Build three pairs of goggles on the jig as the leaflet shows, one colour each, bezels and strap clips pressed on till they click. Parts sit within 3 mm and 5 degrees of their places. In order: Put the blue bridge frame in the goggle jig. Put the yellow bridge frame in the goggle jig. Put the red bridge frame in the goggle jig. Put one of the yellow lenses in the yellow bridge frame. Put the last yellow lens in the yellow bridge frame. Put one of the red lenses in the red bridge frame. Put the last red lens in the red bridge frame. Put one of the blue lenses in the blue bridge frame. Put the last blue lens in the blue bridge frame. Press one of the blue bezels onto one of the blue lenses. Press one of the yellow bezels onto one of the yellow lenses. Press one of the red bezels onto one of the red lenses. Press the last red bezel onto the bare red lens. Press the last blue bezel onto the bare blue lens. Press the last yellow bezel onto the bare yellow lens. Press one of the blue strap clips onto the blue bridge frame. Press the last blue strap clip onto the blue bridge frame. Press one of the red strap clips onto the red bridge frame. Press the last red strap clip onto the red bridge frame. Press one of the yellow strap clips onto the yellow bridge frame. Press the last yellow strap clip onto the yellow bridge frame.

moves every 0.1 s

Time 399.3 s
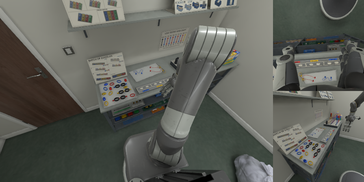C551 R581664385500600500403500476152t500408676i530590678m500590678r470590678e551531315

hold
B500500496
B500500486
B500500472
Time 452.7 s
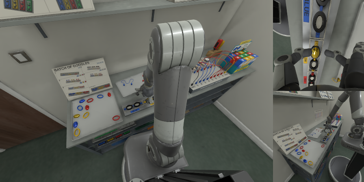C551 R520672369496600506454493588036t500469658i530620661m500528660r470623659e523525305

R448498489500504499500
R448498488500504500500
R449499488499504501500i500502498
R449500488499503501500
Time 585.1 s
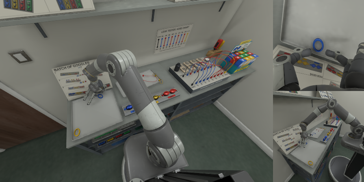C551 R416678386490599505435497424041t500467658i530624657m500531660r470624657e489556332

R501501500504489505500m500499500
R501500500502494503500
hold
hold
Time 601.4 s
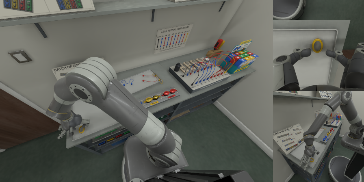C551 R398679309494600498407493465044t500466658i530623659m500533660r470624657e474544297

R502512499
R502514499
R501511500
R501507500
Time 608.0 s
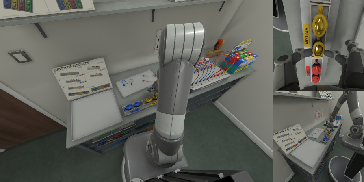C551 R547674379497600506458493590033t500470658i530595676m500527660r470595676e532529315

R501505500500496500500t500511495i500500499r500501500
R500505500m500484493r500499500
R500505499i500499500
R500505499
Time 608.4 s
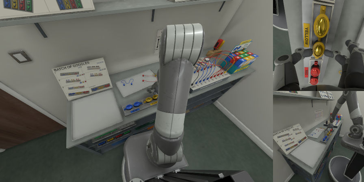C551 R547677379497600506455493589033t500471658i530595676m500527661r470595676e532530316

R500506500
R500508500
R500511500
R500513500t500510497m500482492
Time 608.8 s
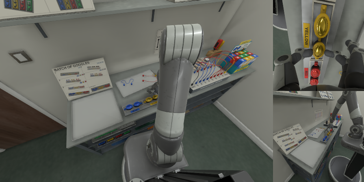C551 R547678379497600507455493589034t500471657i530595676m500528660r470594676e533530318

hold
hold
R499506500
R499501500
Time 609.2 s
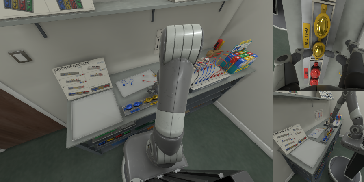C551 R547678379497600507454493589034t500471657i530595676m500528659r470594676e533530317

R500498500
R500495499
hold
R500498500
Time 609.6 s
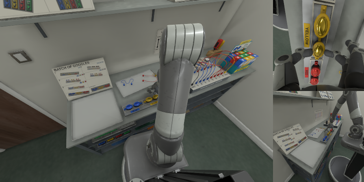C551 R547676379497600506455493589033t500471658i530595676m500527660r470594676e532529316

hold
hold
hold
R500502500t500508497m500487495
R500504500t500503499m500495498
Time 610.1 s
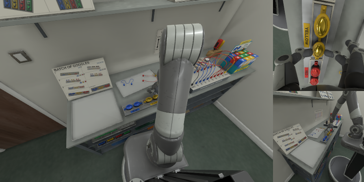C551 R547677379497600506455493589033t500471658i530595676m500527661r470594676e532530316

Rt500499500m500501500
R499498500t500497500m500502500
R495490504t500496500m500504500
R488482510500501500500t500496500i500509496r500509496
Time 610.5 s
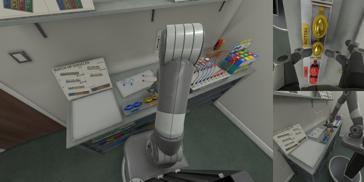C551 R546674380497600506455493589038t500468658i530595676m500530661r470595676e532529315

R476484520500503500500i500517491r500517491
R465491529500504500500i500520489r500520489
R460497533500504500500i500519488r500516490
R459499534500504500500i500513491r500513491
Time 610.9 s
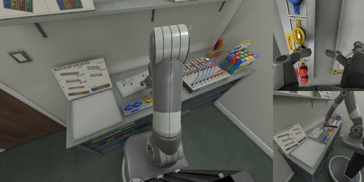C551 R530671393497600506460493592041t500466658i530618663m500531661r470616664e525531318

R459499534500504500500i500508493r500509493e475514518
R459500534500504500500i500504496r500506495
R458500533501504500500i500503497r500503497
R460500533501504500500i500503497
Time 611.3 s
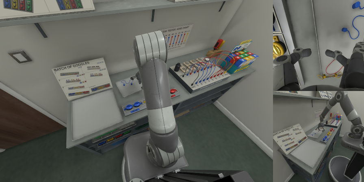C551 R511671408498600506467494594041t500466658i530620661m500531661r470622659e514538326

R460502533501503500500i500503497r500503498
R460504533501503501500i500503497r500504496
R463506531501504501500i500503497r500503497
R468508527501504500500i500506495r500501499
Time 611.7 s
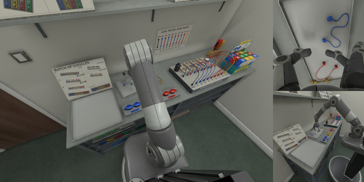C551 R494673422499600506472494596042t500466658i530618663m500531661r470625657e505548334

R478512518501503500500
R489513509501502501500i500505496
R497508504i500503497
R500502501
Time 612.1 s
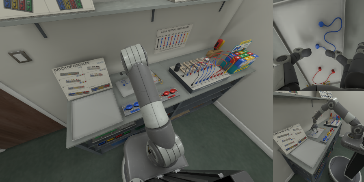C551 R489677426498600507475493597042t500466658i530623658m500531661r470625657e501555338

hold
hold
R501503499t500505500m500495499
R501506499t500506500m500489499
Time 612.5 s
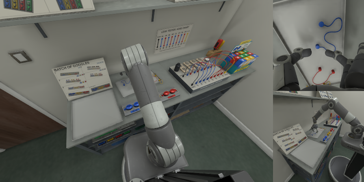C551 R490678426498600507475493596038t500468658i530625657m500529660r470625657e501555338

R501508499m500494500
R501508500t500504500m500495500
R500508500t500503500m500497500
R500508500t500503500
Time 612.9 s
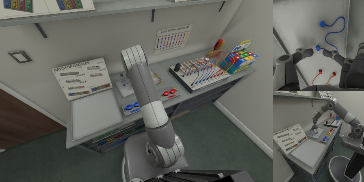C551 R490682425498600507475493596026t500473658i530625657m500522660r470625657e501556340

R500507499t500503500
R500506500t500500499
R500505500t500502498i500498502m500495498r500498502
R500504500t500503500i500501500m500499500r500500501
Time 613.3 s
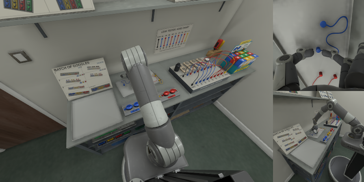C551 R490684425498600507475493596021t500475657i530624657m500519659r470624657e501558341

Rt500503499i500499501m500496498r500498501
Rt500502501i500500499m500502501r500501499
hold
R500500500i500504497r500503497
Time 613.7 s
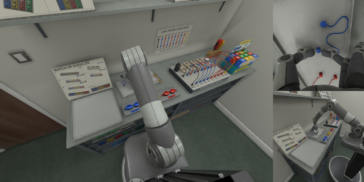C551 R490684425498600507475493596019t500477658i530620661m500520660r470622660e501558341

Rt500504500i500504496m500496501r500503497
Rt500505500
Rt500505500m500495500
Rt500504500m500495500
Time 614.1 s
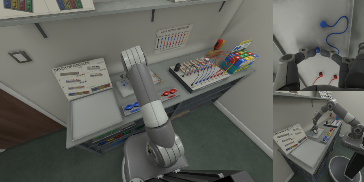C551 R490685425498600507475493596011t500481658i530624657m500515660r470621660e501558341

Rt500504500m500495500
Rt500501500m500495500
Rt500499499m500494499
Rt500502498i500499501m500496498
Rt500505497i500496504m500494496r500501499
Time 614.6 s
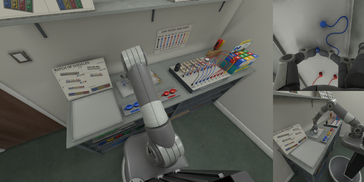C551 R490684425498600507475493596007t500481658i530624657m500512661r470621660e501558341

Rt500507497i500493506m500492495r500496503
R500500500i500492506r500493506
R500497500i500492506r500493505
R500493500i500492506r500495504
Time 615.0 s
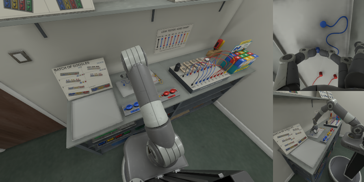C551 R490684425498600507475493596007t500482659i530615664m500512661r470612667e501558341

R500489500i500492505m500491495r500496503
R500487500i500492505r500494504
R500486500i500492505r500497502
R500487500i500492505
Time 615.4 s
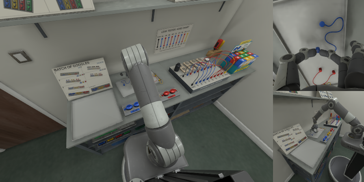C551 R490678425498600507475493596007t500482659i530605671m500512661r470607671e501555339

R500492500i500492505r500499501
Ri500491504
hold
Ri500495502r500501499
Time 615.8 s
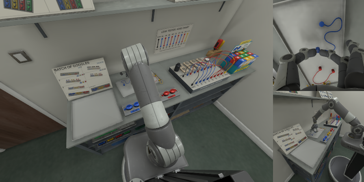C551 R490677425498600507475493596007t500482659i530595676m500512661r470606671e502554338

hold
R501499499
R504492491r500497501
R507485481500499500500
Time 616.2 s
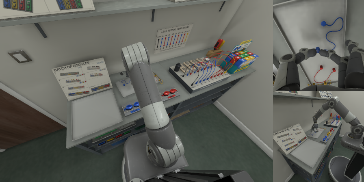C551 R491674422498600507474493596007t500482659i530594676m500512661r470605671e502552336

R512486467500498500500r500495503
R517492457499497500500r500494503
R519496452499496500500e510473470
R519497451500496500500
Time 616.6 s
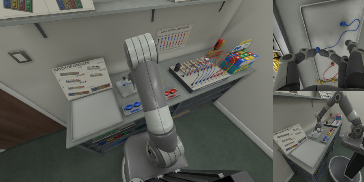C551 R498671403497600507469492595007t500482659i530594676m500512661r470599675e507540325

R519499450499497499500r500496501
R519500451499497499500
R519501452499497500500r500497501
R519500451499496500500
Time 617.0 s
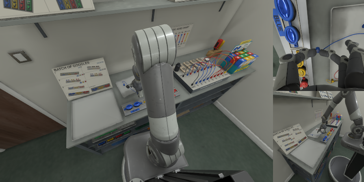C551 R507671381497600507465492593007t500482659i530594676m500512661r470595676e514530311

R517501454499496499500
R515502460499497499500
R511504472499498500500
R507505483499498500500
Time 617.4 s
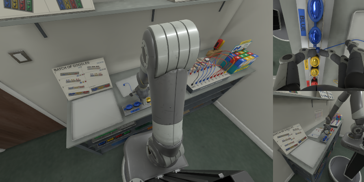C551 R513672366497600507460492591007t500482659i530594676m500512661r470595676e520524302

R503504492
hold
hold
hold
hold
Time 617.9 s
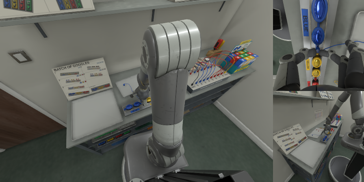C551 R513672365497600507460493591007t500482659i530594676m500512661r470595676e520524301

hold
R500504499
R501507499t500508495i500501500m500488493
R501507500t500509495
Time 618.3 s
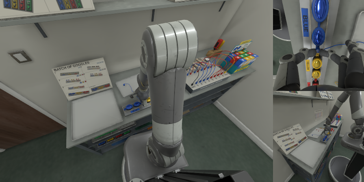C551 R514674364497600506460493591007t500482659i530595676m500512661r470595676e520525302

R500506500m500487493
R500505500i500499500
R500504500
R500504500
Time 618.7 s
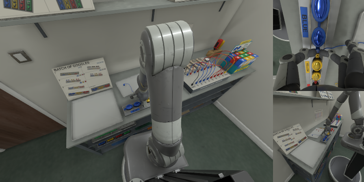C551 R514677365497600506460493591007t500482659i530594676m500512661r470595676e519526305

R500505500
R500506500
R500508500
R500510500
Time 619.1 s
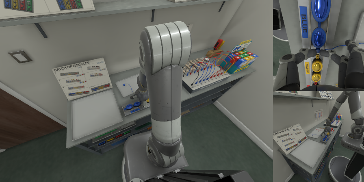C551 R513678365497600507460493591008t500482658i530594676m500513660r470595676e519526306

R500511500
hold
R500509500
R500505500
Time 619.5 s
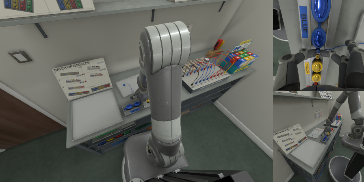C551 R513678365497600507460492591008t500482657i530594676m500514659r470595676e519526307

R500501500
R500498500
R500496500
R500496500
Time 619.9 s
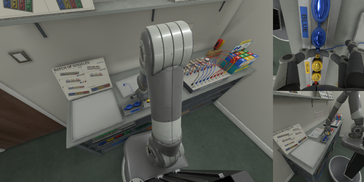C551 R514677365497600507460493591007t500482659i530594676m500513661r470595676e519526305

hold
hold
hold
R500502500t500507496i500503499m500489494r500503499
R500503500t500502497i500514493m500497496r500513493
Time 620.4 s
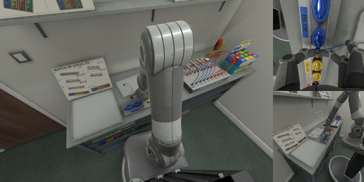C551 R513677365497600507460493591007t500482659i530595676m500513661r470595676e519526305

Rt500496499i500522487m500506498r500521488
Rt500494500i500518489m500509499r500526483
Ri500516489m500510501
R500498500t500496500i500511492m500505501r500510492
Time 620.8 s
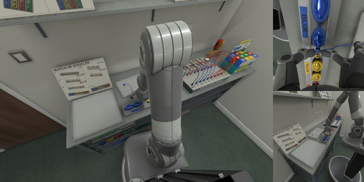C551 R513677365497600507460493591019t500478658i530617663m500520660r470622660e519526305

R497488503500501500500i500508493
R491480509500502500500t500499500
R479484521500504500500
R468493533500507500500i500503497
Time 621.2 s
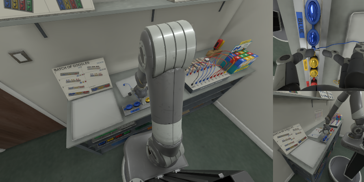C551 R508671370497600507463492593022t500476658i530620661m500522660r470624657e518525303

R465499538499508499500i500503497
R466500540500508500500i500503497
R468499541501508501500e474518522
R470500542500508500500i500503497
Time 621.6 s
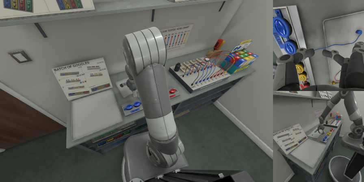C551 R493670387498600506475494597022t500476658i530618663m500522660r470625657e506533313

R471500543501508500500i500506494
R471501544501507501500
R472501544501507501500
R473503543501508500500
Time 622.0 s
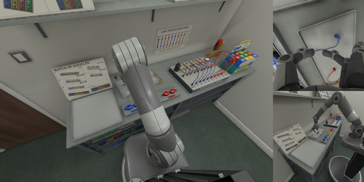C551 R480671406499600506487494599022t500476658i530619662m500522660r470625657e496544324

R475506540501508500500
R478509535501507501500
R486512523501506501500
R494513512501505501500
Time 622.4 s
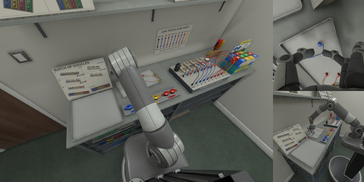C551 R470675421501600506498494600022t500476658i530619662m500522660r470625657e490557333

R498508504
hold
hold
hold
